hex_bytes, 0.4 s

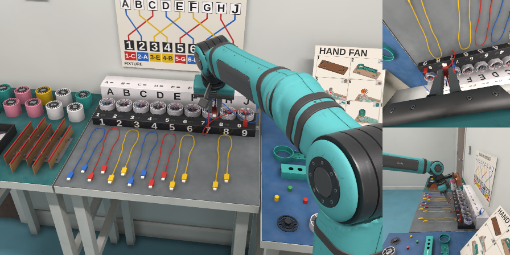R 68 667 1006, 5 93 36, -99 0 13, 13. Base. Camera 1607, 0 59 81, 100 0 0

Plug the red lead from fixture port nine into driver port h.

52175393C7EB497803FFF800800800
